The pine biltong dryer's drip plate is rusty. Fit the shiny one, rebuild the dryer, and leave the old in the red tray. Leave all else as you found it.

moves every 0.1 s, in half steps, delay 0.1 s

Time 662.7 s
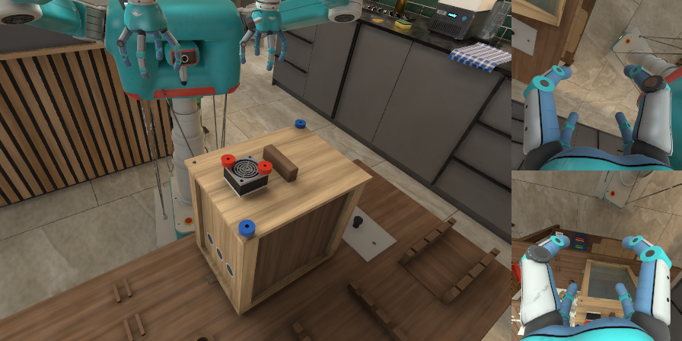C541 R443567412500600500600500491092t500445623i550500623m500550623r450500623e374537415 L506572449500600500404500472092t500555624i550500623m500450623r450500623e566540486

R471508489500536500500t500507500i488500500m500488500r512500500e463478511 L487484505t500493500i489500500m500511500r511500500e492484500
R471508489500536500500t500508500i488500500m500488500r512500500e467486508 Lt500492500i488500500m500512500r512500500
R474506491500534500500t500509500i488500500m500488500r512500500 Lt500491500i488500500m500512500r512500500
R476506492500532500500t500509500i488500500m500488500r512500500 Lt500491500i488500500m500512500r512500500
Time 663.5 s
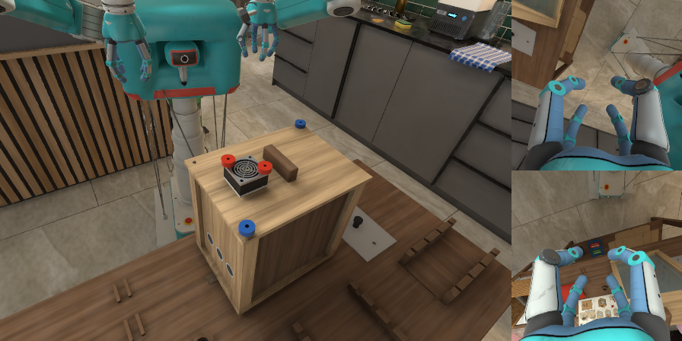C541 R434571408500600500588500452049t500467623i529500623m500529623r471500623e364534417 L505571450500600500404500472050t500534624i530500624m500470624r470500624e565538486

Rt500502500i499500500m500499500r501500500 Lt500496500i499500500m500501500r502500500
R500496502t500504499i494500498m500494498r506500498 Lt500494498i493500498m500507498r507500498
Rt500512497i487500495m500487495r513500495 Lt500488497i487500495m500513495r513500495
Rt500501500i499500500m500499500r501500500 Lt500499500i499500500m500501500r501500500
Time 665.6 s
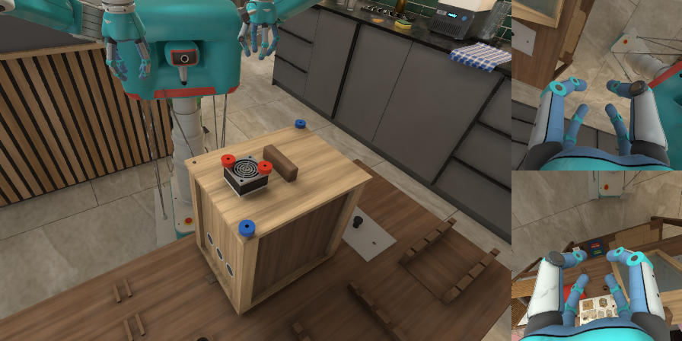C541 R434570408500600500588500452041t500472623i528500623m500527623r473500623e363534417 L505571450500600500404500472042t500528623i528500623m500472623r472500623e562525494

B504500496
B515500486
B529499471
B541498457
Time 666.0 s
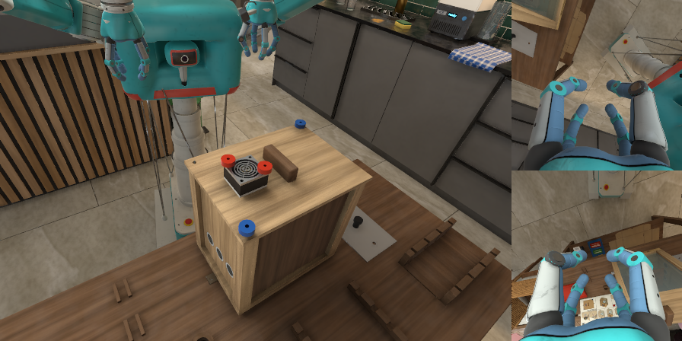C541 R433570405500600500587500450041t500472623i528500623m500527623r473500623e361534413 L505570445500600499404500474042t500528623i528500623m500472623r472500623e563525483

R499500494 B551498448
L498498498 B557496444
R498498500 B559494445
L498498498 B557493452
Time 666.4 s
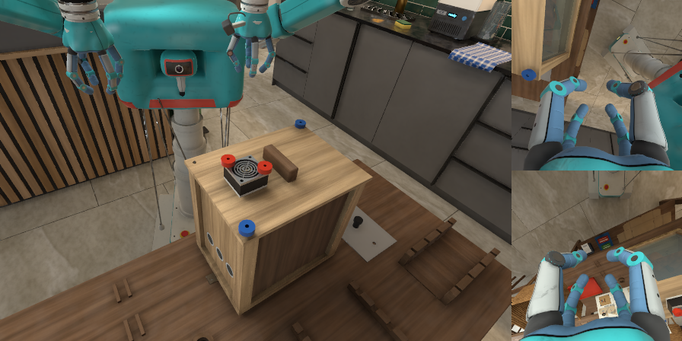C541 R419570384500600500576500436041t500472623i528500623m500527623r473500623e350534406 L497571411500600500400500491042t500528623i528500623m500472623r472500623e561525436

B551492467
R503496504 B541491483
R505496503 L503496507 B528490497
B515489511
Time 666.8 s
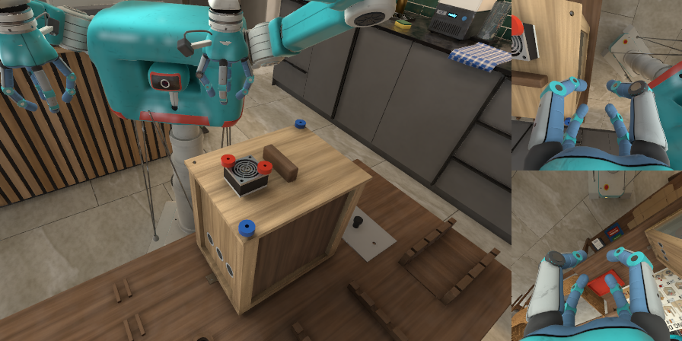C541 R406571369500600500566500425041t500472623i528500623m500527623r473500623e342534402 L486571384500600500400500506042t500528623i528500623m500472623r472500623e555525408

B508488524
B508489528
B511490537
B515491553
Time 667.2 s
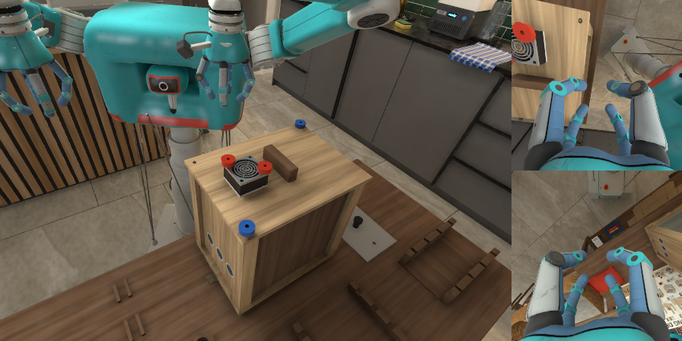C541 R408570366500600500568500426041t500472623i528500623m500527623r473500623e343534396 L488570383500600500400500504042t500528623i528500623m500472623r472500623e556525406

R504498499 B518492567
L504498499 B521494579
L502498502 B524497588
B526499593
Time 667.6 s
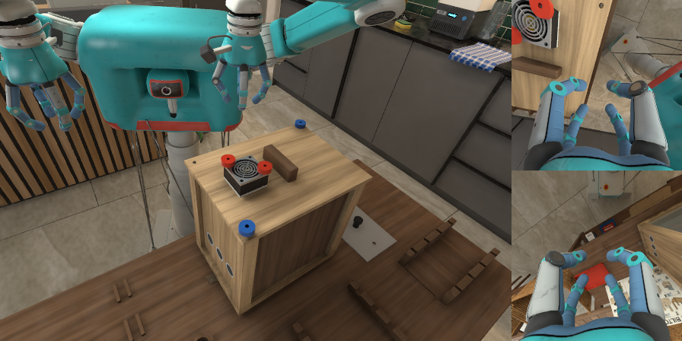C541 R420570355500600500577500436041t500472623i528500623m500527623r473500623e353534377 L498570382500600500400500491042t500528623i528500623m500472623r472500623e562525414

R502498500500498500500 B526502594
B527504589
B526507577
B523510561
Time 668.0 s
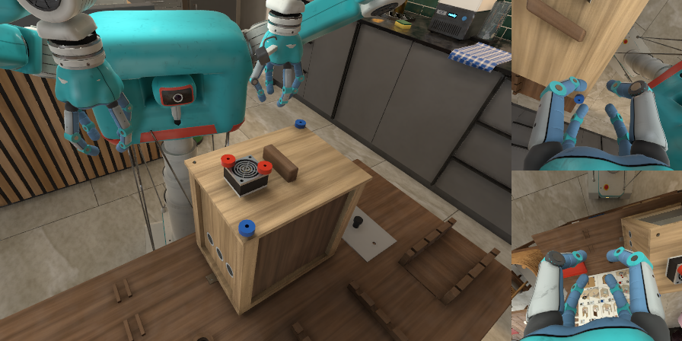C541 R452570340500600500592500462041t500472623i528500623m500527623r473500623e385534339 L518570389500600500407500462042t500528623i528500623m500472623r472500623e571525442

B520512544
R496496503 B517515524
R496498501500502500500 B513516511
R496498501 L498498498 B508517499
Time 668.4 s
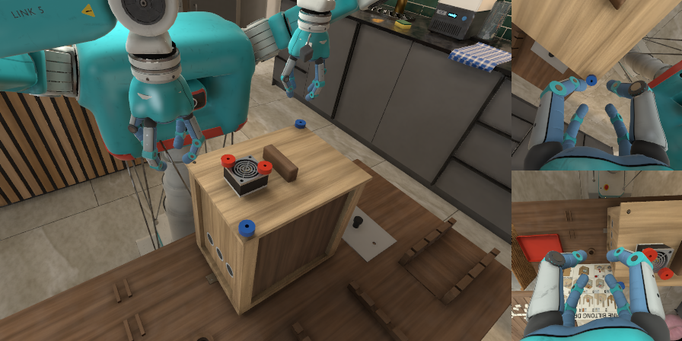C541 R473570335500600500598500479041t500472623i528500623m500527623r473500623e404534323 L530571395500600500416500446042t500528623i528500623m500472623r472500623e573525454

L498496500 B502518490
hold
hold
hold
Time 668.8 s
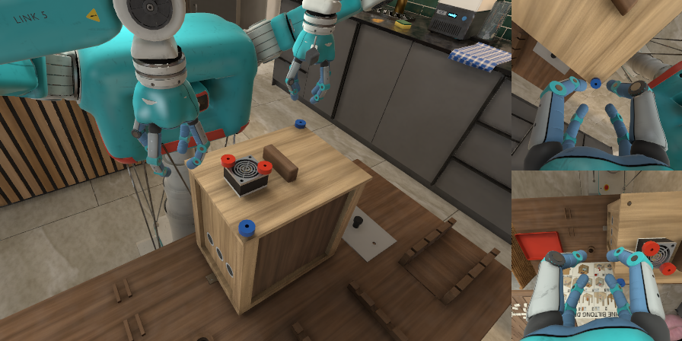C541 R472570334500600500597500476041t500472623i528500623m500527623r473500623e402534324 L530570393500600500415500447042t500528623i528500623m500472623r472500623e574525451

hold
hold
hold
hold
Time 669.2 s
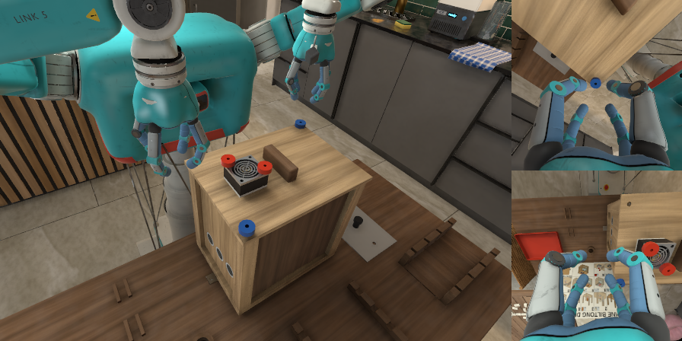C541 R472570334500600500597500476041t500472623i528500623m500527623r473500623e402534324 L530570393500600500415500447042t500528623i528500623m500472623r472500623e574525451

hold
L498498502
R502498500 L498502502 B500500500
R517502493 L501516506500506500500
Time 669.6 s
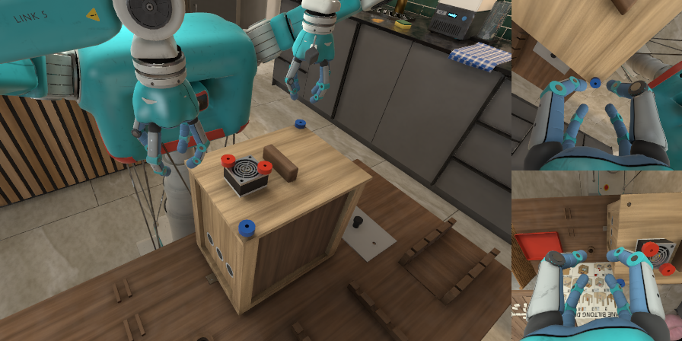C541 R472570334500600500597500477041t500472623i528500623m500527623r473500623e402534324 L530570393500600500415500447042t500528623i528500623m500472623r472500623e574525451

R537508483 L504534511500512500500
R559512470 L507552517500516500500
R574514463 L508562519500518500500
R582518460 L507552515500516500500
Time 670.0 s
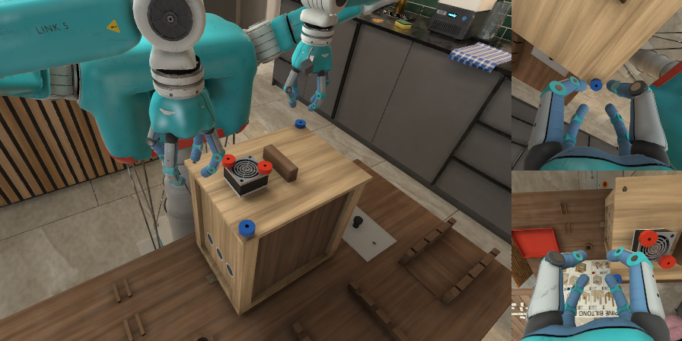C541 R480572330500600501597500476041t500472623i528500623m500527623r473500623e410536324 L531578395500600500411500454042t500528623i528500623m500472623r472500623e576528452

R582520460 L504534511500512500500
R574530463498500498500 L502514508
R559540470 L499502504
R533540483
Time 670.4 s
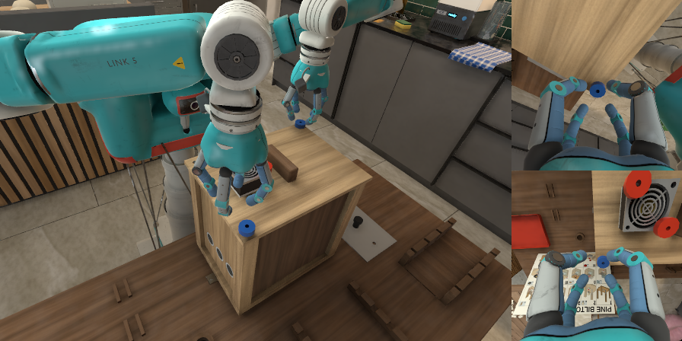C541 R499579320500600501597500476041t500472623i528500623m500527623r473500623e430542330 L532587397500600500407500462042t500528623i528500623m500472623r472500623e578532453

R511532494e510510500
R500516500e497504496
Re498498498
hold
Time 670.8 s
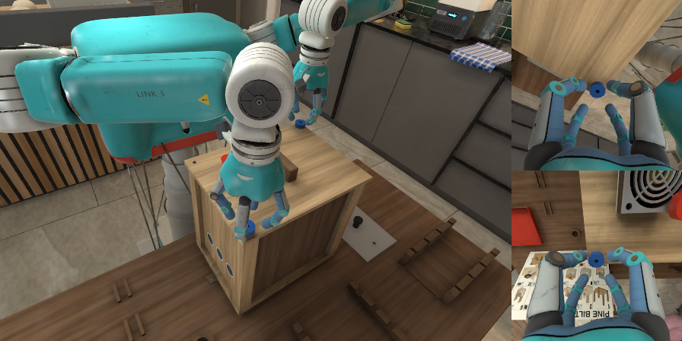C541 R502585318500600500597500476041t500472623i528500623m500527623r473500623e431544330 L532587397500600500407500462042t500528623i528500623m500472623r472500623e578532453

hold
hold
R498508502 L498510500
R496518503 L498522500
